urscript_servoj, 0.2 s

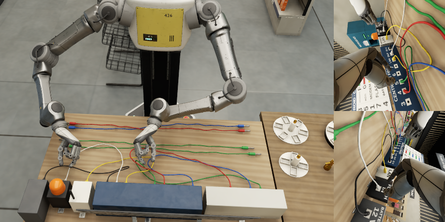R joints 23 61 -38 84 -59 12 48, 716 -364 89, 87 -16 -47, 18 98 1, 12, tips 15 30 134, 16 70 135, 7 47 80, -11 44 71. L joints 60 30 -89 99 -14 -62 29, 688 -24 95, 83 30 -48, -35 93 -3, 11, tips 15 -31 134, 17 -70 135, 7 -47 80, -11 -43 71. Torso joints 752. Base. Camera 1385 49 1246, -65 0 -76, -3 100 3
servoj([0.3965, 1.0583, -0.6659, 1.4700, -1.0238, 0.2177, 0.8319]) # right
rq_move(225) # right
set_thumb([0.015, 0.030, 0.134]) # right
set_index([0.016, 0.070, 0.135]) # right
set_middle([0.007, 0.047, 0.080]) # right
set_ring([-0.011, 0.044, 0.071]) # right
servoj([1.0411, 0.5263, -1.5529, 1.7312, -0.2483, -1.0742, 0.5092]) # left
rq_move(228) # left
set_thumb([0.015, -0.031, 0.134]) # left
set_index([0.017, -0.070, 0.135]) # left
set_middle([0.007, -0.047, 0.080]) # left
set_ring([-0.011, -0.043, 0.071]) # left
set_torso([0.752])
set_base([0.000, 0.000, 0.0000])

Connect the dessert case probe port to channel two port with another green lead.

servoj([0.5169, 1.2001, -0.9463, 1.5816, -1.0595, -0.0524, 1.0760]) # right
rq_move(226) # right
set_middle([0.007, 0.047, 0.079]) # right
servoj([1.0033, 0.5781, -1.5381, 1.8081, -0.2413, -1.2039, 0.5232]) # left
set_thumb([0.015, -0.032, 0.134]) # left
set_ring([-0.011, -0.044, 0.071]) # left
